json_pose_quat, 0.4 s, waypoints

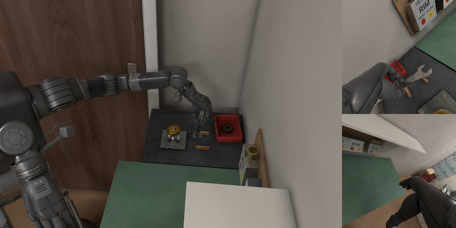R 427 82 378, 0 0 -100, 100 0 0, 96, tips 15 -12 123, 21 106 124, 4 106 125, -13 107 122, -28 104 102. L 142 751 108, 0 -1 -100, -75 -66 0, 12, tips 16 -32 124, 23 -59 126, 6 -59 125, -10 -43 56, -22 -42 51. Base. Camera 884 71 1059, -60 42 -68, 57 82 0
{"right": {"position": [0.427, 0.082, 0.378], "rotation": [0.001, 0.707, 0.707, -0.002], "gripper": 0.096, "thumb": [0.015, -0.012, 0.123], "index": [0.021, 0.106, 0.124], "middle": [0.004, 0.106, 0.125], "ring": [-0.013, 0.107, 0.122], "little": [-0.028, 0.104, 0.102]}, "left": {"position": [0.142, 0.751, 0.108], "rotation": [0.004, 0.912, -0.409, 0.004], "gripper": 0.012, "thumb": [0.016, -0.032, 0.124], "index": [0.023, -0.059, 0.126], "middle": [0.006, -0.059, 0.125], "ring": [-0.010, -0.043, 0.056], "little": [-0.022, -0.042, 0.051]}, "base": [0.000, 0.000, 0.000]}

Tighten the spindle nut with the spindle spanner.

{"left": {"position": [0.170, 0.744, 0.055], "rotation": [0.001, 0.940, -0.342, 0.003], "gripper": 0.000, "thumb": [0.019, -0.059, 0.113], "index": [0.021, -0.044, 0.120], "middle": [0.006, -0.050, 0.121]}}
